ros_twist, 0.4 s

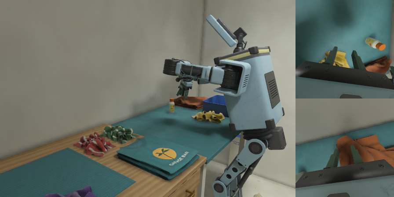R 701 -352 909, 51 -1 -86, 0 -100 1, 37. L 444 5 994, 14 -5 -99, 80 -58 15, 46. Base. Camera -391 1504 1381, 60 -76 -24, -78 -62 2

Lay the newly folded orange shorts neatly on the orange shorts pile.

right_twist: {linear: {x: -0.033, y: -0.160, z: 0.006}, angular: {x: 0.00, y: 0.05, z: 0.00}}
right_gripper: {position: 0.037}
left_twist: {linear: {x: 0.000, y: 0.000, z: 0.000}, angular: {x: 0.00, y: 0.00, z: 0.00}}
left_gripper: {position: 0.046}
cmd_vel: {linear: {x: 0.000, y: 0.000}, angular: {z: 0.000}}
